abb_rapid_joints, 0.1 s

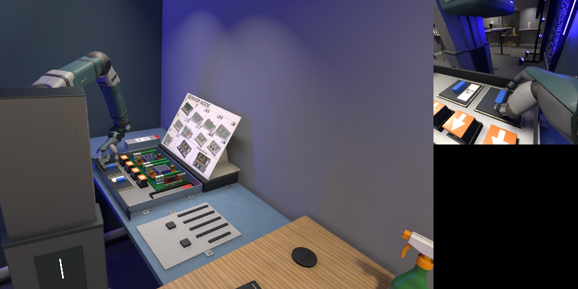R joints 38 71 86 79 -123, 288 -225 876, -68 -11 -72, -17 99 1, 17, tips 17 25 124, 15 70 125, 7 45 63. Torso joints 766. Base. Camera -967 -58 1548, 80 -45 -40, -46 -88 9
MoveAbsJ [38.2,70.8,85.9,78.6,-122.7], vmax, fine, tool0;
g_MoveTo 17.0;
Set_thumb [16.8,25.3,124.1];
Set_index [15.2,69.8,124.8];
Set_middle [6.6,44.7,62.9];
Set_torso [766.1];
Set_base [0.0,0.0,0.0];

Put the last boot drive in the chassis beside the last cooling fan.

MoveAbsJ [38.3,72.5,85.0,77.8,-122.9], vmax, fine, tool0;
g_MoveTo 1.7;
Set_thumb [16.9,50.0,116.3];
Set_index [19.0,45.9,117.0];
Set_middle [6.6,44.0,63.5];
Set_torso [765.1];
